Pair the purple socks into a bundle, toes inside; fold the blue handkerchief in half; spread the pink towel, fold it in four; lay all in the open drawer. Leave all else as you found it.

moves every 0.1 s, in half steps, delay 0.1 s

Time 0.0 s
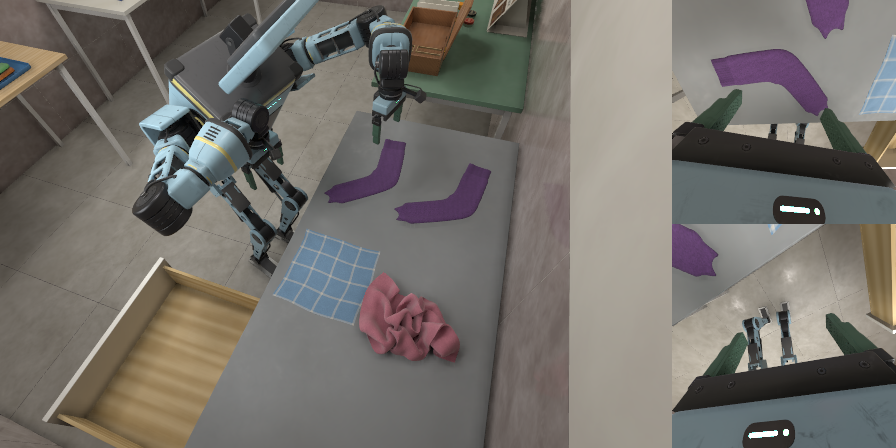C555 R439702432499600500443500418110e394662371 L529689463500600500442500418110e523649539

hold
R500494500e508510499 L500494500e504506499
R500482500e521524498 L500480500e509512494
R500468500e528522500 L500466500e510506492
R500454500499500498500e527510504 L498454501499500498500e505494491
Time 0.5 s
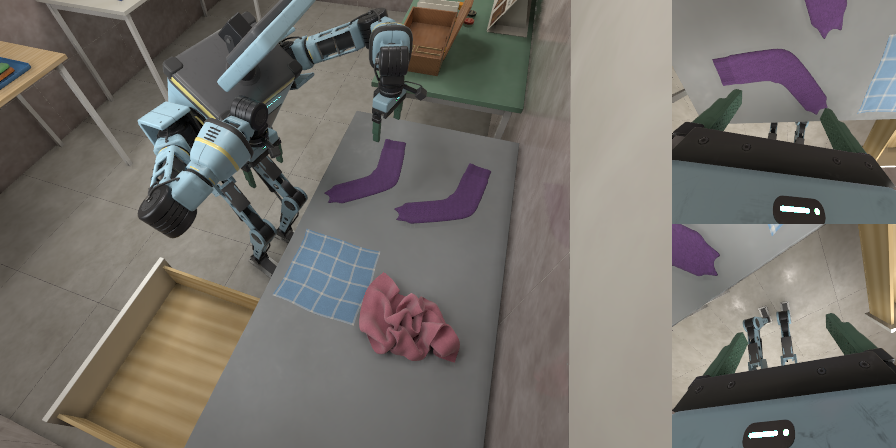C555 R439700432499600500443500418110e396664371 L529687463500600499442500418110e524650538

R500448500e526502507 L498446501e501486491
R498454501e521496509 L498452501e498482490
R500460500e514488507 L500458500e497478493
R500464500e512486508 L500464500e498476494
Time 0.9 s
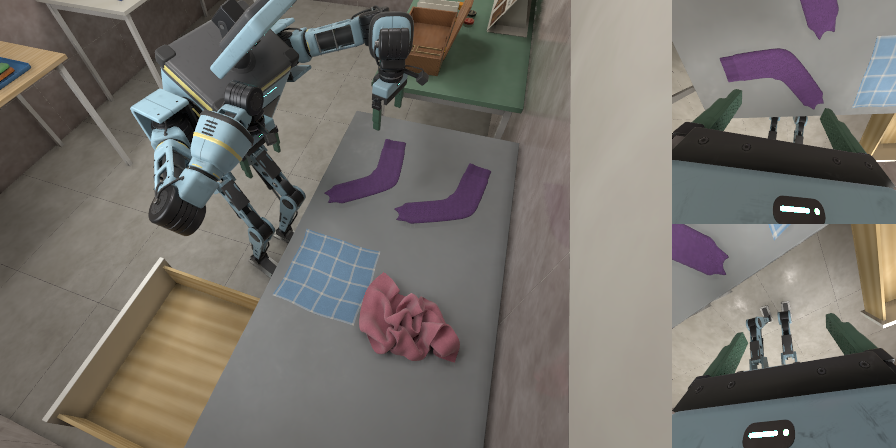C555 R439689432500600500443500418110e401665372 L529675463501600499442500418110e524647536

R500462500e510482509 L500462500e496472495
R500464500e506480509 L500464500e494474496
R500468500e500476506 L500470500e496478495
R500472500e496474506 L500472500e496482495
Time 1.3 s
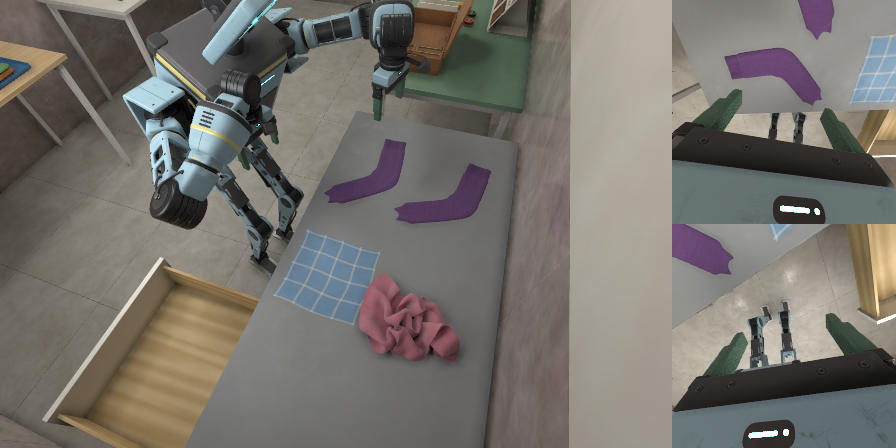C555 R439680432500600500443500418110e403662373 L529667463501600499442500418110e523642535

R500480500501500502500e491476506 L502482499e496486495
R500492500e489484504 L502496499501500502500e497494497
L502504499e499502498
hold
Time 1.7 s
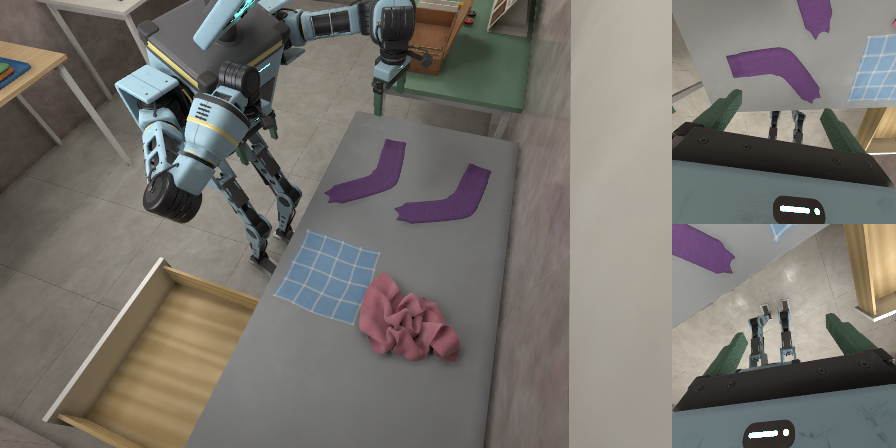C555 R439677432499600500443500418110e401657374 L529664463500600499442499418110e522639534

L500500500
hold
R500498500 E499500
E486502
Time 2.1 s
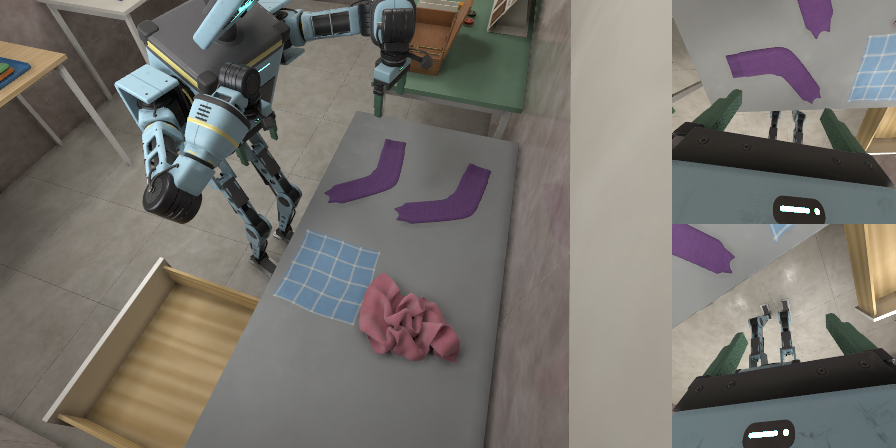C555 R439677432499600500443500418110e401657374 L529664463500600499442499418110e523640534

E464505
E446507
R500500500 E447507
hold
